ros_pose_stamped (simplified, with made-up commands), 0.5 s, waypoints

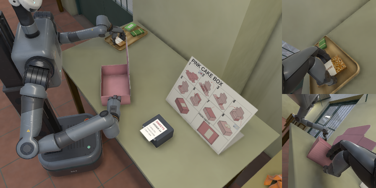R 372 -206 48, 14 60 -79, 18 77 62, 29, tips 17 24 123, 26 70 124, 6 70 125, -15 71 121. L 481 382 20, 0 0 -100, -87 -49 0, 56, tips 17 -9 124, 27 -81 125, 6 -81 124, -15 -79 121. Base. Camera 366 -1006 1107, 12 62 -77, 98 -19 0
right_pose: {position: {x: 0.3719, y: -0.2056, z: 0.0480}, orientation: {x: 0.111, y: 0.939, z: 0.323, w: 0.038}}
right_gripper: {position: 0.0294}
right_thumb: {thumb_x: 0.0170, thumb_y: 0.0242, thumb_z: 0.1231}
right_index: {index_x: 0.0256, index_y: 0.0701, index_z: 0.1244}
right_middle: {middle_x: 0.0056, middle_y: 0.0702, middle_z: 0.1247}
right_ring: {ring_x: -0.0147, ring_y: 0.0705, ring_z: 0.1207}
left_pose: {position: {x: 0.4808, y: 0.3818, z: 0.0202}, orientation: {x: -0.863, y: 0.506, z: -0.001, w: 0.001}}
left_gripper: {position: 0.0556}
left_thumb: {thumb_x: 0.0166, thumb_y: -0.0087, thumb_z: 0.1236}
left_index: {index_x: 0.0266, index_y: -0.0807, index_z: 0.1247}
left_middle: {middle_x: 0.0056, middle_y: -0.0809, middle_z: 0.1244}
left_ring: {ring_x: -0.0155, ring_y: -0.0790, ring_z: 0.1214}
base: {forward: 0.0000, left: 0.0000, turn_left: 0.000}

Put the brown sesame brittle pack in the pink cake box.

right_pose: {position: {x: 0.3721, y: -0.2055, z: 0.0480}, orientation: {x: 0.111, y: 0.939, z: 0.323, w: 0.038}}
right_thumb: {thumb_x: 0.0171, thumb_y: 0.0239, thumb_z: 0.1232}
right_index: {index_x: 0.0256, index_y: 0.0703, index_z: 0.1244}
right_middle: {middle_x: 0.0056, middle_y: 0.0704, middle_z: 0.1248}
right_ring: {ring_x: -0.0151, ring_y: 0.0707, ring_z: 0.1207}
left_pose: {position: {x: 0.4806, y: 0.3823, z: 0.0357}, orientation: {x: -0.863, y: 0.506, z: 0.000, w: 0.001}}
left_gripper: {position: 0.0398}
left_thumb: {thumb_x: 0.0166, thumb_y: -0.0147, thumb_z: 0.1236}
left_index: {index_x: 0.0267, index_y: -0.0779, index_z: 0.1247}
left_middle: {middle_x: 0.0056, middle_y: -0.0796, middle_z: 0.1244}
left_ring: {ring_x: -0.0154, ring_y: -0.0780, ring_z: 0.1214}
